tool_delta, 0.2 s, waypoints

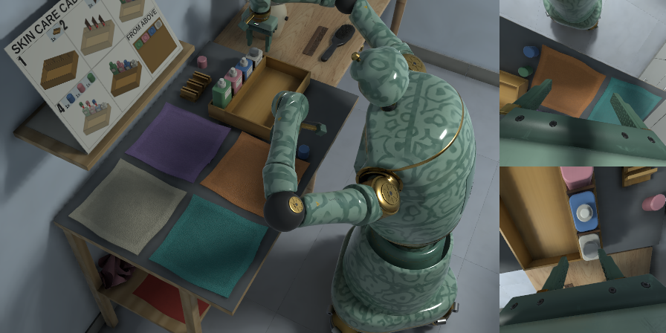R 41 1348 1549, -1 100 0, -89 -1 45, 56. L 109 1295 1017, 0 100 0, -31 0 -95, 110. Base. Camera 1481, 1 79 61, 100 -1 0

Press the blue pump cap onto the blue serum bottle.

R504460494501500493500 L500500500500500500500 B500500500
